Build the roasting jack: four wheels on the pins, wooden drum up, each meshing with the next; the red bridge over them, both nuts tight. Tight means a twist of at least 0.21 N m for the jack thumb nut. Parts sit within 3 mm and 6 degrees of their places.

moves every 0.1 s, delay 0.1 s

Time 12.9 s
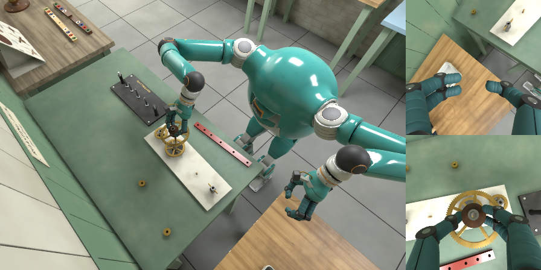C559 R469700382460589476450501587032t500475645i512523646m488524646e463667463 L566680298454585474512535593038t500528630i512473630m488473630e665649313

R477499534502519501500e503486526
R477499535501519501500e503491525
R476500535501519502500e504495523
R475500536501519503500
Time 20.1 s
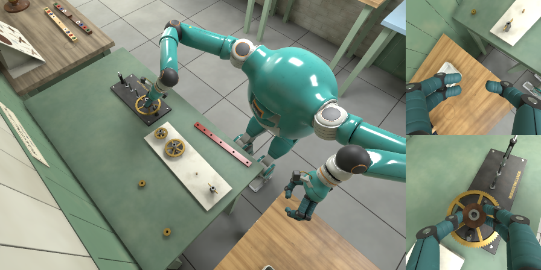C559 R436711425445582517529500596031t500476645i512524646m488524646e467668490 L566680298454585474512535593038t500528630i512473630m488473630e665649313

R500474501
R497477506
R493483512
R491495517
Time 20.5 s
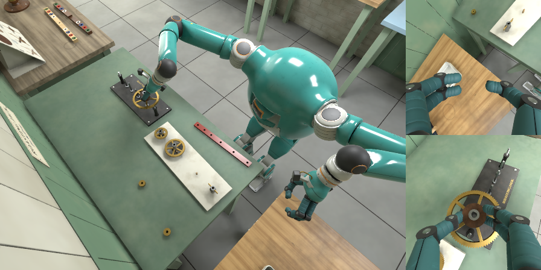C559 R434701427445582517529500596031t500476645i512524646m488524646e469663492 L566680298454585474512535593038t500528630i512473630m488473630e665649313

R491505518
R493511513
R496512507
R499508503
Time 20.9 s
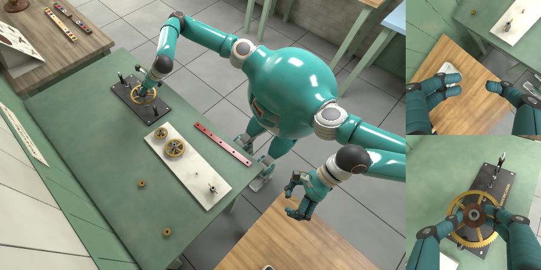C559 R431705433445582517529500596031t500476645i512524646m488524646e471662497 L566680298454585474512535593038t500528630i512473630m488473630e665649313

R500502501
hold
hold
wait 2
R500501500500500499500
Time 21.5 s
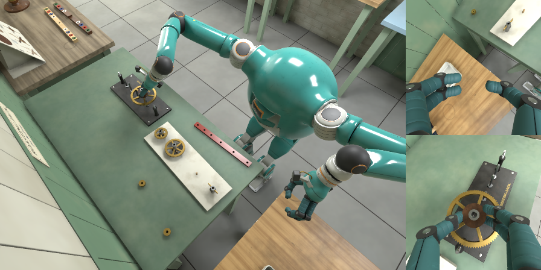C559 R431705433445582517529500596031t500476645i512524646m488524646e472663498 L566680298454585474512535593038t500528630i512473630m488473630e665649313

R500502500499500498500
R500503499499500498500
R500503500499500498500
R500503500
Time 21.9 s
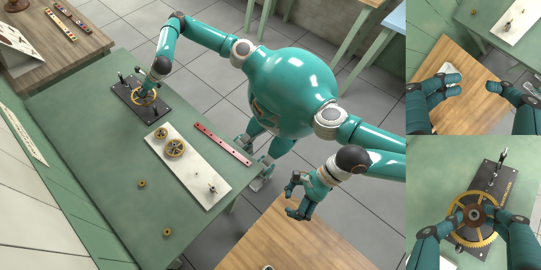C559 R431707433447583516529500596031t500476645i512524646m488524646e472663498 L566680298454585474512535593038t500528630i512473630m488473630e665649313

R500503500
R500503500
R500503500
R501503500
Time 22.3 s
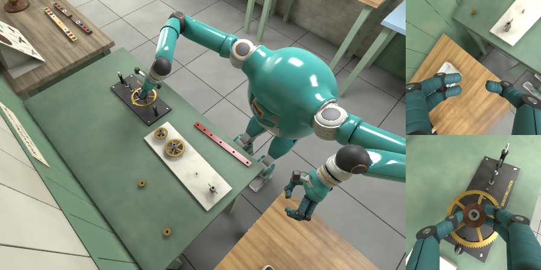C559 R431708433448584516529500596031t500476645i512524646m488524646e472663498 L566680298454585474512535593038t500528630i512473630m488473630e665649313

R501504500
R500504500
R500503500
hold
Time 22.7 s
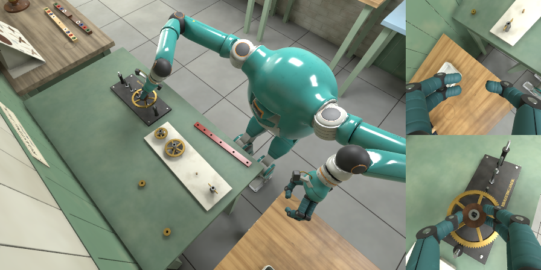C559 R431710433448584516529500596031t500476645i512524646m488524646e472664498 L566680298454585474512535593038t500528630i512473630m488473630e665649313

hold
hold
R500507500
R500516500
R501521500
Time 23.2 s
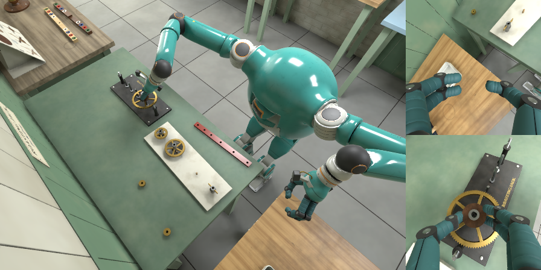C559 R431713433448584516529500596031t500476645i512524646m488524646e472664498 L566680298454585474512535593038t500528630i512473630m488473630e665649313

R501520500
R500516500
R500512500
R501506500
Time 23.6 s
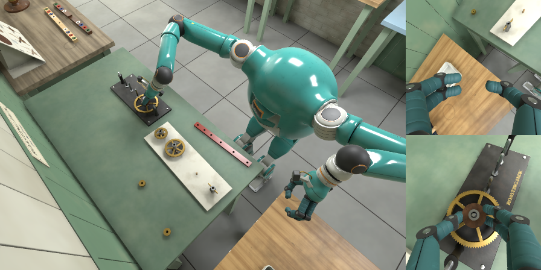C559 R431721433448584516529500596031t500476645i512524646m488524646e471667498 L566680298454585474512535593038t500528630i512473630m488473630e665649313

hold
R500500500
R500500500
R500501500t500510497i500492498m500492498
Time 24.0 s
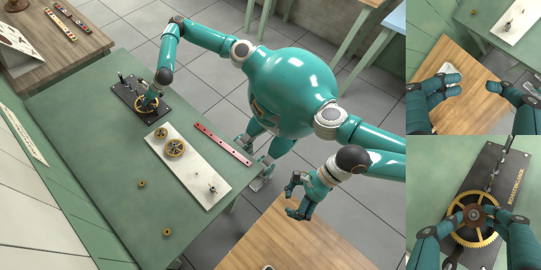C559 R431722433448584516529500596031t500476645i512524646m488524646e471667498 L566680298454585474512535593038t500528630i512473630m488473630e665649313

Rt500503499i500497499m500497499
R500500500500501500500t500499500i500501500m500501500
Rt500498500i500502500m500502500
R500500500500499500500t500497500i500503500m500503500
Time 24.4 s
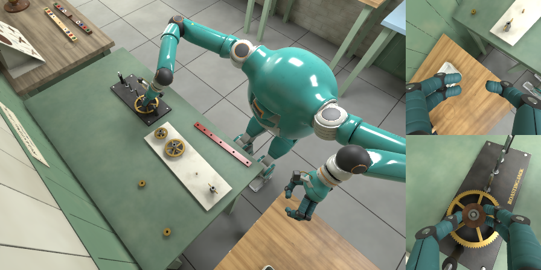C559 R431722433448584516530500595035t500474645i512526647m488526646e471668498 L566680298454585474512535593038t500528630i512473630m488473630e665649313

Rt500496500i500504500m500504500
R500497500t500491500i500509500m500509500
R500488500m500507500
R500476499i500505500m500505500
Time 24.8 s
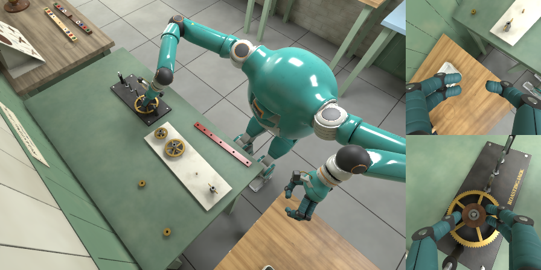C559 R431721433448584516529500596047t500468645i512532647m488532647e471667498 L566680298454585474512535593038t500528630i512473630m488473630e665649313

R502464496500499499500
R506460492500496499500
R515467480500492498500e496492488
R523478467500487497500e492495479
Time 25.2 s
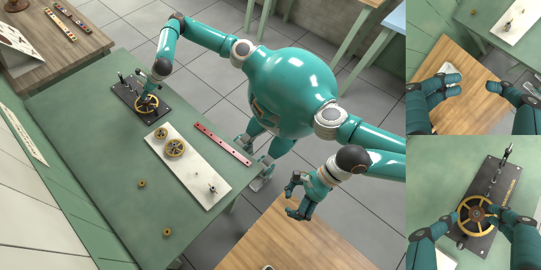C559 R434705429448585512523500597053t500465645i512535647m488534646e471663496 L566680298454585474512535593038t500528630i512473630m488473630e665649313

R527489461500484497500e491498477
R527497462500483497500e491503478
R526500464500483498500e492503478
R525500465500483498500e492504478
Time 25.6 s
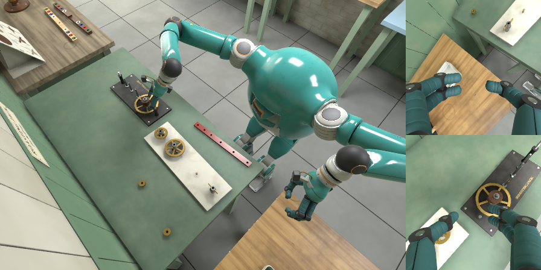C559 R445702414450586501501499600053t500464645i512535647m488534646e468663488 L566680298454585474512535593038t500528630i512473630m488473630e665649313

R524500466500483498500e494505478
R524501467499483499500e494503479
R524501466499482500500
R525500465499482500500
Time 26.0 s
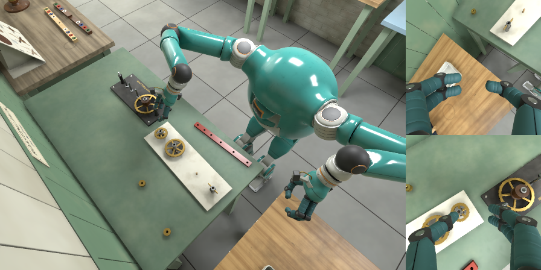C559 R456702399452587488475499597053t500464645i512535647m488534646e465665478 L566680298454585474512535593038t500528630i512473630m488473630e665649313

R526501463499483500500
R526503463499483501500
R523507466499486501500
R520512472499489501500
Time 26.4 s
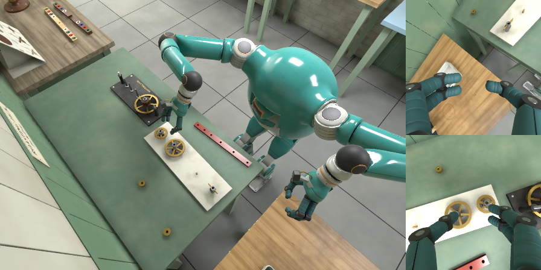C559 R467703383456586476451500587053t500464645i512535647m488534646e463667466 L566680298454585474512535593038t500528630i512473630m488473630e665649313

R513517481499492501500
R507519490499494501500
R503513497
hold
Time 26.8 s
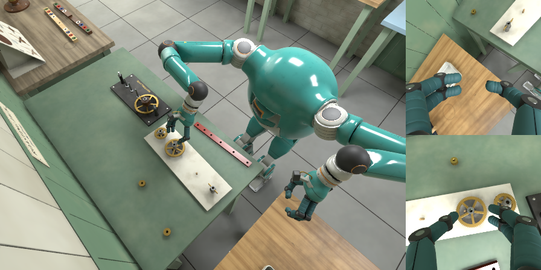C559 R472710376458586470442500582053t500464645i512535647m488534646e463671459 L566680298454585474512535593038t500528630i512473630m488473630e665649313

hold
hold
R498508495t500508500i500492500m500492500
R496517491t500502500i500499500m500499500
R496523492t500506499i500495499m500495499
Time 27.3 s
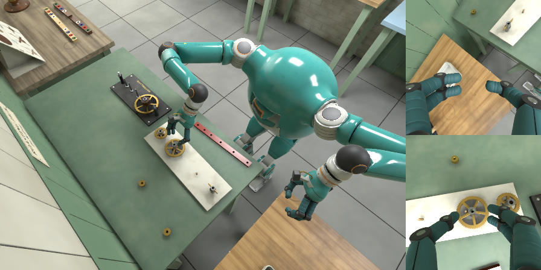C559 R472714374458586470442500582045t500469645i512531647m488531647e463674458 L566680298454585474512535593038t500528630i512473630m488473630e665649313

R497523495t500505500i500495500m500495500
R497519497500500499500
R498514498t500504501i500496501m500496501
R499508499t500501500i500499500m500499500
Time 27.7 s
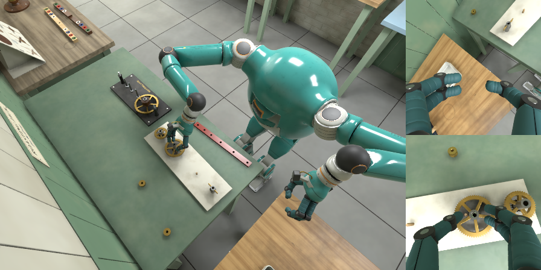C559 R470722372459586470442500582036t500473645i512526647m488526647e463679457 L566680298454585474512535593038t500528630i512473630m488473630e665649313

Rt500505499i500496499m500496499
Rt500502500i500497500m500497500
Rt500505499i500496499m500497499
Rt500502500i500498500m500498500
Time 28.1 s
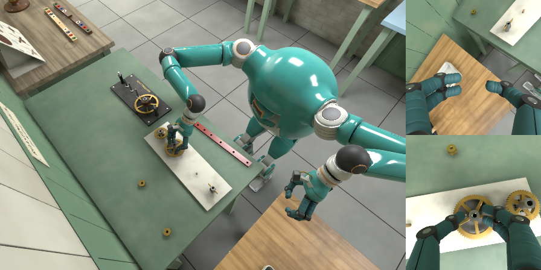C559 R470723372459586470442500582030t500477645i512523646m488523646e463679457 L566680298454585474512535593038t500528630i512473630m488473630e665649313

R500499500500500501500t500504500i500496500m500496500
R500498500t500503501
Rt500504501i500496501m500496501
R500499500t500504500i500496500m500496500
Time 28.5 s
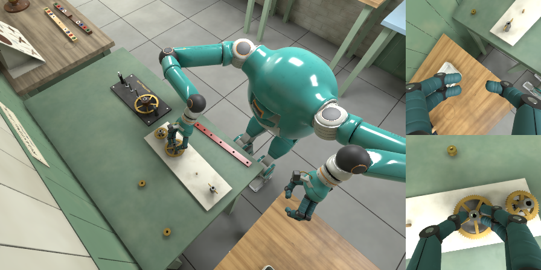C559 R470723372458586470442500582022t500481645i512520646m488520646e463679457 L566680298454585474512535593038t500528630i512473630m488473630e665649313

Rt500505500i500495500m500495500
Rt500505500i500495500m500495500
Rt500505500i500495500m500495500
Rt500500499i500495500m500495500
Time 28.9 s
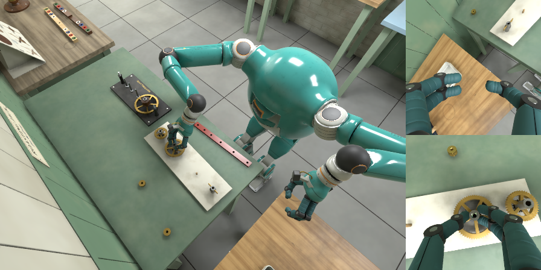C559 R470722372458586470442500582012t500486646i512515647m488515647e463679457 L566680298454585474512535593038t500528630i512473630m488473630e665649313

Rt500499500i500495500m500499500
Rt500506498i500498499m500497499
Rt500511497i500496498m500495498
R500498500t500514495i500494497m500492497e500495500
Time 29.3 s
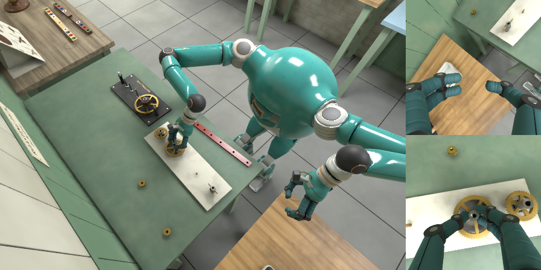C559 R470722373458586470442500582009t500487646i512512647m488514647e463679457 L566680298454585474512535593038t500528630i512473630m488473630e665649313

R500489500t500512495i500493496
R500478500i500491496m500490496
R499464500500502500500
R498455503500504499500
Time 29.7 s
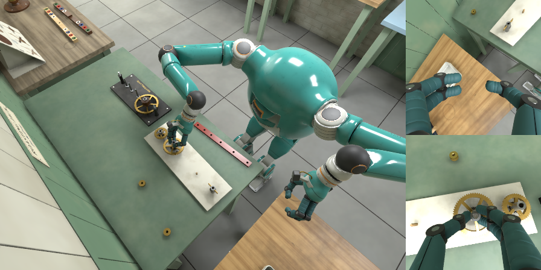C559 R470716373458586471442500582007t500489645i512512646m488513647e463676457 L566680298454585474512535593038t500528630i512473630m488473630e665649313

R491455514500508498500
R483463526501513497500
R476477535501516497500
R472490539501517497500
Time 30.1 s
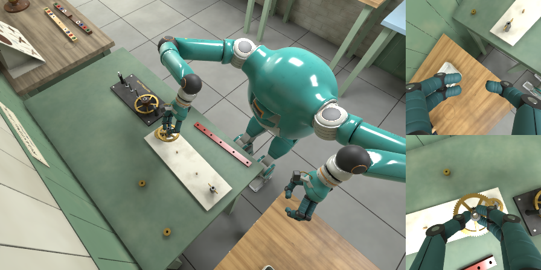C559 R465699380457587477455501589007t500489645i512512646m488513647e463667460 L566680298454585474512535593038t500528630i512473630m488473630e665649313

R471497540501518498500
R473498539501519499500
R474500537502519499500e504495525
R475500536501519499500e505495523
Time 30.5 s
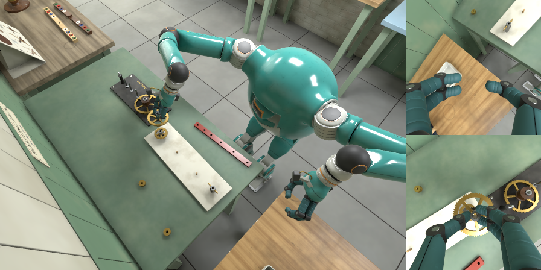C559 R452698398455589491481501598007t500489645i512512646m488513647e464665473 L566680298454585474512535593038t500528630i512473630m488473630e665649313

R475499536501519500500e505496521
R475500536501518500500e505498518
R475499535501518501500e506496520
R475500537501519502500
